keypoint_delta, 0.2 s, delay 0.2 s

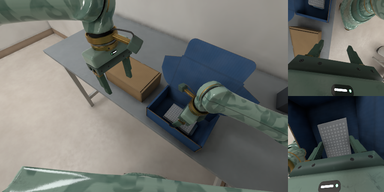R 160 503 233, -19 97 16, 65 1 76, 81. L -77 297 256, 11 99 -10, -64 -1 -76, 76. Base. Camera 544, 0 83 56, 100 0 0

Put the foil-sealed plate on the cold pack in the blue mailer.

R500500500482501479518501522 L500500500 B500500500
